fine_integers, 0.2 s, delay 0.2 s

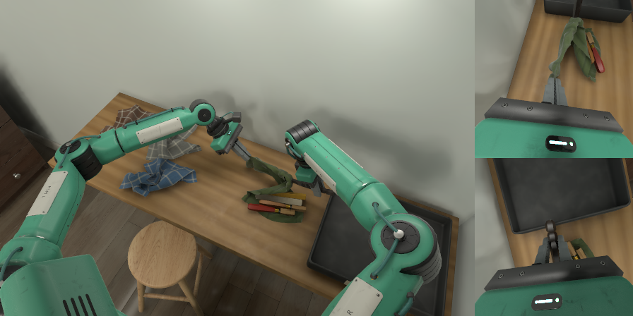R 689 -187 99, -2 -41 -91, -100 6 0, 18. L 721 67 75, 7 -69 -72, -100 -1 -9, 2. Base. Camera 133 -191 927, 53 26 -80, 44 -90 0
68859,-18740,9872,19251,-20418,4105,1758,72099,6676,7509,17864,-18233,8007,205,0,0,0

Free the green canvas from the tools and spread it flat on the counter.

68894,-19816,9814,18997,-20370,4285,19,72486,8740,7418,18122,-18253,7923,0,-1,-3,-1
